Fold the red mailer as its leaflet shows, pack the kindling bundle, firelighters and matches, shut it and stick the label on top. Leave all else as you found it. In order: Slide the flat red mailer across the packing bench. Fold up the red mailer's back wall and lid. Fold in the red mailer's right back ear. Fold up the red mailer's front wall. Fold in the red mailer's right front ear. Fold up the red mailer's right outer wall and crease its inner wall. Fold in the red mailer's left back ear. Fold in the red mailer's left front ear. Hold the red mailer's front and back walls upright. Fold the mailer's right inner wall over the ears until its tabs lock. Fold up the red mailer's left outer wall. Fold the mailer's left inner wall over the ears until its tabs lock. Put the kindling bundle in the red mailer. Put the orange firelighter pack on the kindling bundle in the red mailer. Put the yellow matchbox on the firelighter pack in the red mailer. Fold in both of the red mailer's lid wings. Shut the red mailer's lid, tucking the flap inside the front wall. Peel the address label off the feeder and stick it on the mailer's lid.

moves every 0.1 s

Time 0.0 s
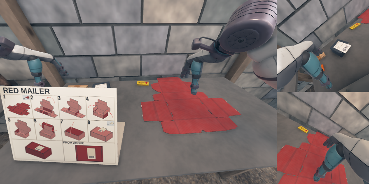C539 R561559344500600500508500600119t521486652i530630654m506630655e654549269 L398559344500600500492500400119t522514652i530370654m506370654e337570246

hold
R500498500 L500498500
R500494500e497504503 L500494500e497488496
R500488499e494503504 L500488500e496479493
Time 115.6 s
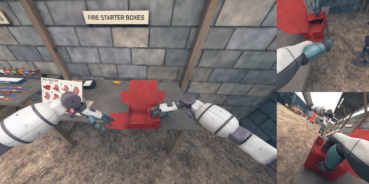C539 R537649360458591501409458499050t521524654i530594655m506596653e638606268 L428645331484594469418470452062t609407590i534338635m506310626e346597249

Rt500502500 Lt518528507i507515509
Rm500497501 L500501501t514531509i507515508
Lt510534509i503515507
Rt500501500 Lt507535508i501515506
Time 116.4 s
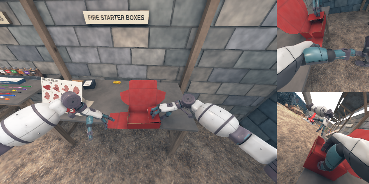C539 R537649360458591501409458499050t521524654i530594655m506596653e638606268 L428646332486594468418471451119t633486605i540377653m506310626e346597249

L516506515496486485500t495533495i498516502
L519507518496483483500t493526497i498516501
L519507517496483483500t490520501i498516500
L519507516496483483500t490514503i498516499
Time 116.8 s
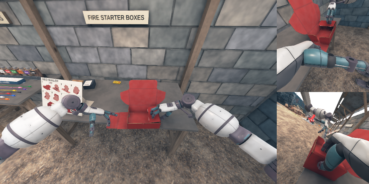C539 R537649360458591501409458499050t521524654i530594655m506596653e638606268 L437647338515592463426486434119t625520603i537397655m506310626e350605247

L519508516496483482500t489511505i498515499
L519508515496483482500t488509506i498515498
L519509515496483483500t488507507i498515497
L520509515496483483500t487505508i498515496
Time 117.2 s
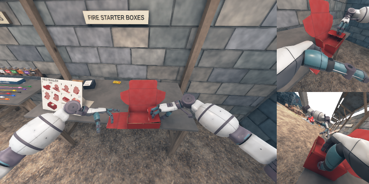C539 R537649360458591501409458499050t521524654i530594655m506596653e638606268 L447650344547581465442498418119t611532611i534416653m506310626e356616242

L520509515496482483500t484505510i498514495
L520509514496482483500t482504511i498514495
L521510513497483482500t480504511i498514494
L521510513497483482500t481503510i498513493
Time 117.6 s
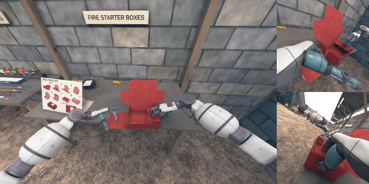C539 R537649360458591501409458499050t521524654i530594655m506596653e638606268 L456652351573564476465505406119t590537624i532434646m506310626e365628234

L522510513496483483500t480503509i498513493
L522509514496483483500t481502507i498512492
L523510513496482483500t485503503i498512491
L523511512496482483500t486504502i498511491
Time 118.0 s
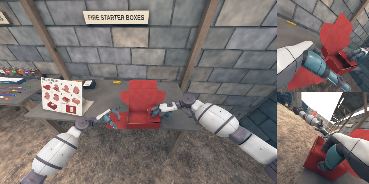C539 R537649360458591501409458499050t521524654i530594655m506596653e638606268 L466654357591542494491505401119t566538635i529450636m506310626e378640226

L520509511497485485500t481502503i499510491
L511505507498491491500t478501504i499507492
L504502503t481501502i500504494
Lt480499502i500502495
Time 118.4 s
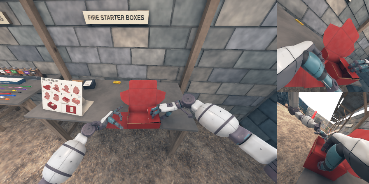C539 R537649360458591501409458499050t521524654i530594655m506596653e638606268 L471656360596529506505502400119t546539639i528460627m506310626e388647222

Lt482499501i500501495
L504501502t486499501i500501495
L515502505501501500500i500501495
L524504507i500501495
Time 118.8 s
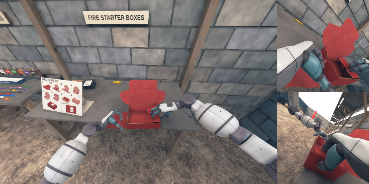C539 R537649360458591501409458499050t521524654i530594655m506596653e638606268 L474656361596529506505503400119t525537641i528462620m506310626e390648223

L528504507i500501495
L525504507501501501500i500501495
L521503506i500500495
L515503506501501500500i500500496
